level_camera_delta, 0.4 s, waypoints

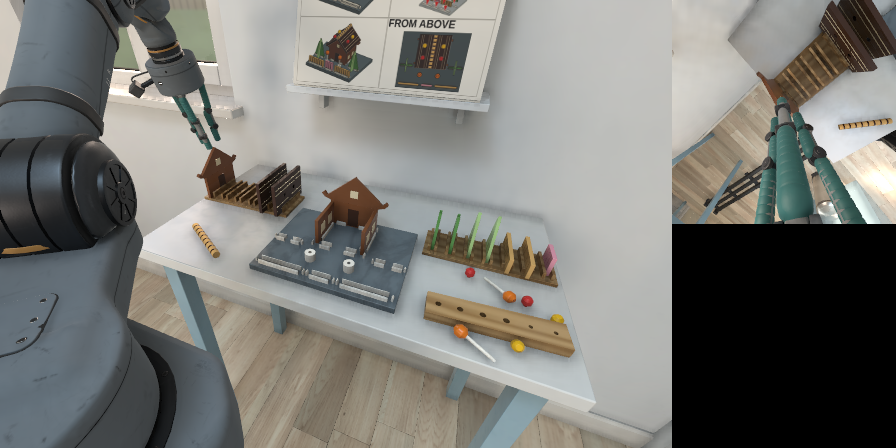R -324 265 771, 11 96 27, 94 -1 -35, 28. Base. Camera 1248, 1 56 83, 100 -1 0

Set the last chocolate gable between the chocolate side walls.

R506555517501500502500
